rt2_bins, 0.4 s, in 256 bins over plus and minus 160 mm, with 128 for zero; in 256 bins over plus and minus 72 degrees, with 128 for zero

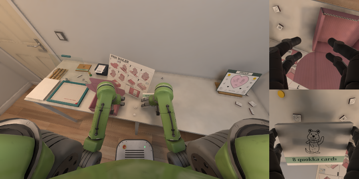R 383 -130 151, 26 0 -97, 0 100 0, 126, tips 19 -77 144, 18 78 144, -18 78 144, -18 -78 144. L 391 128 150, 26 0 -96, 1 100 0, 53, tips 18 35 147, 18 -34 147, -18 -35 147, -18 35 147. Base. Head 0 56. Camera 102 0 735, 57 0 -82, 0 -100 0

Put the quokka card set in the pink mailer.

0 129 126 127 128 128 128 4 128 128 128 128 128 128 128 128 128 128 128 128 129 126 128 128 128 128 147 128 128 128 128 128 128 128 128 128 128 128 128 125 134 128 128 128
